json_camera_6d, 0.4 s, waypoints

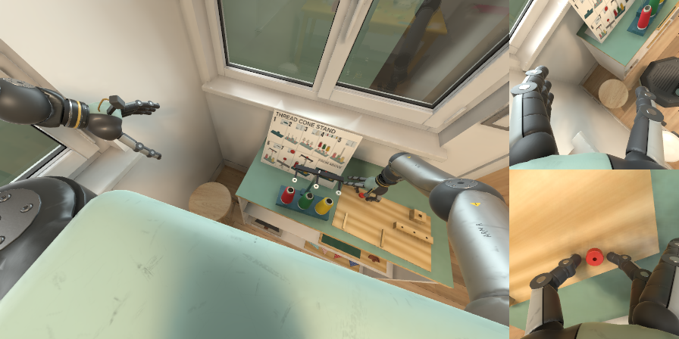R 554 129 866, -1 51 86, -65 -65 38, 38, tips 0 -29 145, 23 102 129, 0 27 147, -23 103 129. L -301 -113 502, 52 3 85, 20 97 -16, 126, tips 0 76 145, 23 -74 147, 0 -74 147, -23 -74 147. Base. Camera 838, 0 -51 -86
{"right": {"position": [0.554, 0.129, 0.866], "rotation": [-0.756, 0.560, -0.338, -0.654, -0.652, 0.383], "gripper": 0.038, "thumb": [0.000, -0.029, 0.145], "index": [0.023, 0.102, 0.129], "middle": [0.000, 0.027, 0.147], "ring": [-0.023, 0.103, 0.129]}, "left": {"position": [-0.301, -0.113, 0.502], "rotation": [0.830, -0.254, -0.496, 0.203, 0.967, -0.155], "gripper": 0.126, "thumb": [0.000, 0.076, 0.145], "index": [0.023, -0.074, 0.147], "middle": [0.000, -0.074, 0.147], "ring": [-0.023, -0.074, 0.147]}, "base": [0.000, 0.000, 0.000]}

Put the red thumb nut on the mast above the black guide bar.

{"right": {"position": [0.553, 0.130, 0.867], "rotation": [-0.759, 0.559, -0.334, -0.651, -0.655, 0.384], "gripper": 0.032, "thumb": [0.000, -0.025, 0.145], "index": [0.023, 0.102, 0.130], "middle": [0.000, 0.023, 0.146], "ring": [-0.023, 0.103, 0.129]}, "left": {"position": [-0.301, -0.113, 0.502], "rotation": [0.830, -0.253, -0.497, 0.203, 0.967, -0.154], "gripper": 0.126, "thumb": [0.000, 0.076, 0.145], "index": [0.023, -0.074, 0.147], "middle": [0.000, -0.074, 0.147], "ring": [-0.023, -0.074, 0.147]}, "base": [0.000, 0.000, 0.000]}
